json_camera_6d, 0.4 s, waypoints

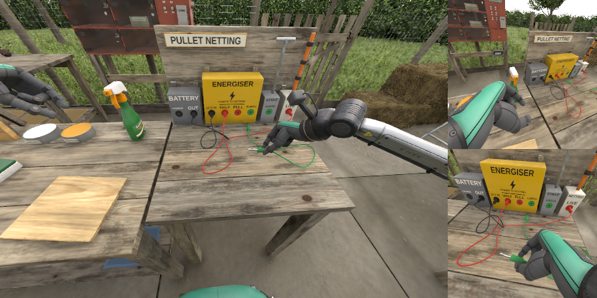R 134 -2 479, -54 65 53, 9 -58 81, 4, tips 15 33 124, 16 58 126, 7 45 63, -10 43 56, -22 42 51. L -373 -91 328, 63 53 57, 5 71 -71, 11, tips 15 -28 125, 15 -66 125, 6 -43 74, -10 -40 66, -21 -39 60. Base. Head -5 32. Camera 420, 2 -71 -70
{"right": {"position": [0.134, -0.002, 0.479], "rotation": [-0.839, -0.481, -0.256, 0.089, -0.584, 0.807], "gripper": 0.004, "thumb": [0.015, 0.033, 0.124], "index": [0.016, 0.058, 0.126], "middle": [0.007, 0.045, 0.063], "ring": [-0.010, 0.043, 0.056], "little": [-0.022, 0.042, 0.051]}, "left": {"position": [-0.373, -0.091, 0.328], "rotation": [0.777, -0.468, -0.420, 0.045, 0.708, -0.705], "gripper": 0.011, "thumb": [0.015, -0.028, 0.125], "index": [0.015, -0.066, 0.125], "middle": [0.006, -0.043, 0.074], "ring": [-0.010, -0.040, 0.066], "little": [-0.021, -0.039, 0.060]}, "base": [0.000, 0.000, 0.000], "head": [-0.087, 0.560]}

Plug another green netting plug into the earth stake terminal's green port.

{"right": {"position": [0.162, -0.033, 0.507], "rotation": [-0.739, -0.671, -0.056, 0.380, -0.483, 0.789], "gripper": 0.000, "thumb": [0.016, 0.041, 0.122], "index": [0.017, 0.050, 0.123], "middle": [0.007, 0.045, 0.064], "ring": [-0.011, 0.043, 0.056], "little": [-0.021, 0.041, 0.051]}, "left": {"position": [-0.373, -0.091, 0.328], "rotation": [0.777, -0.468, -0.420, 0.045, 0.708, -0.705], "gripper": 0.011, "thumb": [0.016, -0.027, 0.125], "index": [0.015, -0.066, 0.126], "middle": [0.006, -0.043, 0.074], "ring": [-0.010, -0.041, 0.066], "little": [-0.021, -0.039, 0.060]}, "base": [0.000, 0.000, 0.000], "head": [-0.087, 0.560]}
